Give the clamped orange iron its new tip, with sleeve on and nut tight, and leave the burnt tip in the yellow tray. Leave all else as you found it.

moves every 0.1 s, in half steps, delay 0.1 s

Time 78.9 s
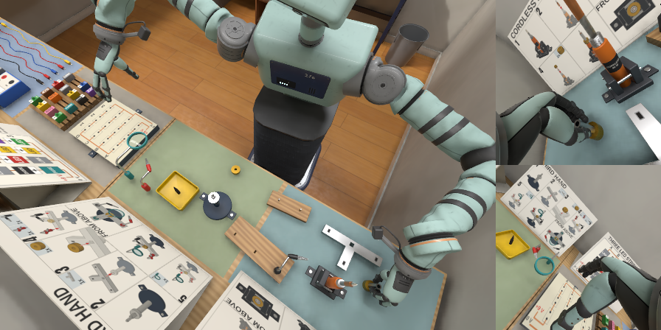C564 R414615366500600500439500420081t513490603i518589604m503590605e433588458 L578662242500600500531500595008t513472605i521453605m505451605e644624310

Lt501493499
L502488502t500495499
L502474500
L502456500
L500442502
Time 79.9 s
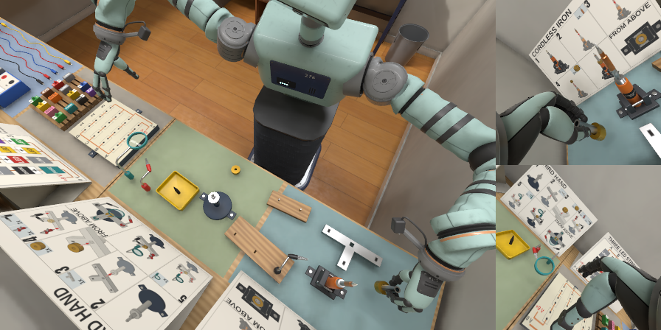C564 R414615366500600500439500421081t513490603i518589604m503590605e433588458 L576637241500600500531500595007t513470605i520451605m506451606e640615307

L449384508500502500500m500505498
L437394509498504500500t499494498
L426408510
L428434510
L435466509
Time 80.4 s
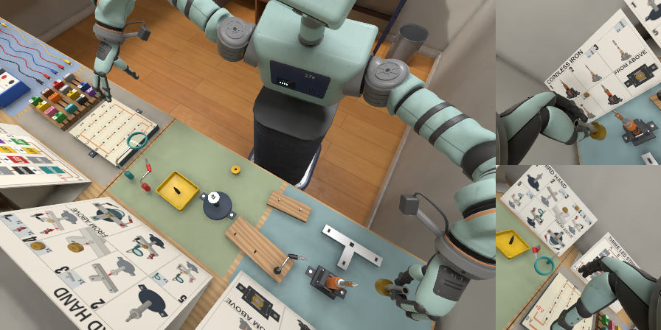C564 R414615366500600500439500420081t513490603i518589604m503590605e433588458 L563610243500600500534500594006t513470605i520452605m506451606e622604299

L455494507
L477512504
L496516502500502500500
L502508502
L502500502
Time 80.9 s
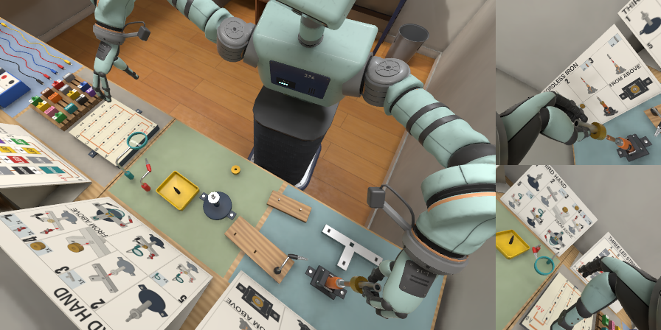C564 R414615366500600500439500420081t513490603i518589604m503590605e433588458 L550607244500600500534500594006t513470604i520452605m506451606e614602296

hold
hold
hold
hold
hold
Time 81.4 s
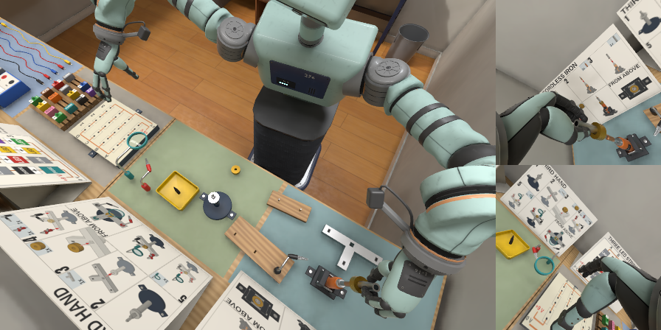C564 R414615366500600500439500420081t513490603i518589604m503590605e433588458 L550607244500600500534500594006t513470604i520452605m506451606e614602296

L504504504494500495500
L503512506489500491500
L503524506493500493500
L502534504
L502538502e504530496
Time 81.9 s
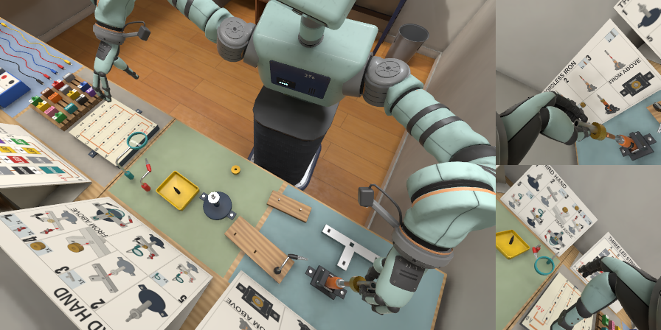C564 R414615366500600500439500420081t513490603i518589604m503590605e433588458 L550610245504600495535503594006t513470604i520452605m506451606e615604296

L502538502
L502538502
L502534502
L502534502
L502534502
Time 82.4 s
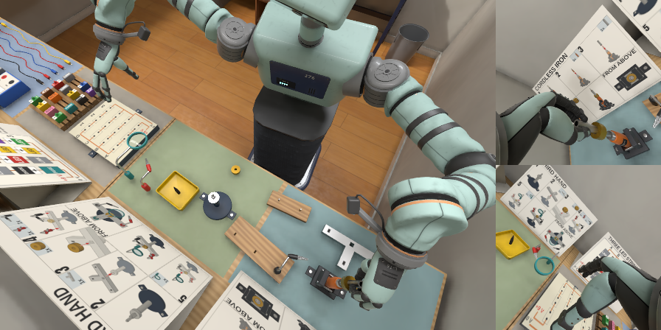C564 R414615366500600500439500420081t513490603i518589604m503590605e433588458 L550622245505600495535503594006t513470604i520452605m506451606e618611296

L502534502
L502530502
L502520502
L502510502
L502502502
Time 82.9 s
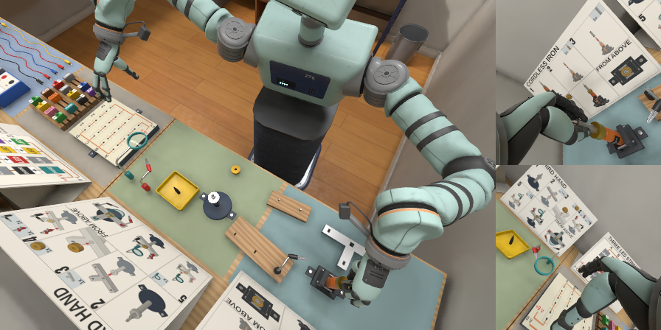C564 R414615366500600500439500420081t513490603i518589604m503590605e433588458 L550631245505600495535503594006t513470604i520452605m506451606e620615297

hold
hold
hold
hold
L502500502t500497499i500501500m500503499
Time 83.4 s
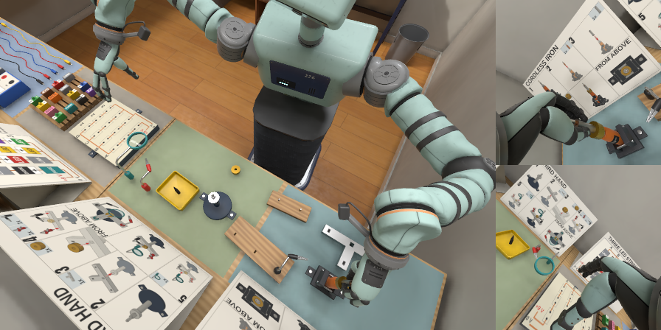C564 R414615366500600500439500420081t513490603i518589604m503590605e433588458 L550632245505600495535503594006t513470604i520452605m506451606e621615297

L502502502t501500500i500500501m500501500
L502502502500498502500t500501500i500499500m500499500
L502502500501496506500t500502500i500498500m500498500
L504502500504494515500t500502500i500497500m500498500
L506504501506492521500t500503500i500497500m500497500
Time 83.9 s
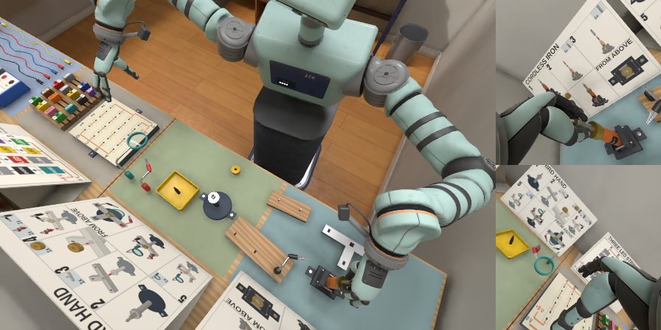C564 R414615366500600500439500420081t513490603i518589604m503590605e433588458 L550632245501600496532503595010t513472605i521450605m506449606e621616297

L506506501507488527500t500508500i500491500m500491499
L506508501509486531500t500512500i500488500m500488499
L506512499511488531500t500510500i500490500
L506516499509488531500
L506520501507488529500m499498500
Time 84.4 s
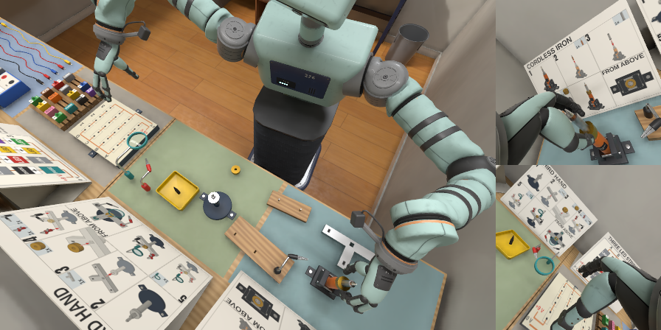C564 R414615366500600500439500420081t513490603i518589604m503590605e433588458 L551636244475597503521502598033t513483605i521438605m506437605e628620299

L504520500508490523500
L504518500506494517500
L502514500503496510500
L502508500501498506500
hold
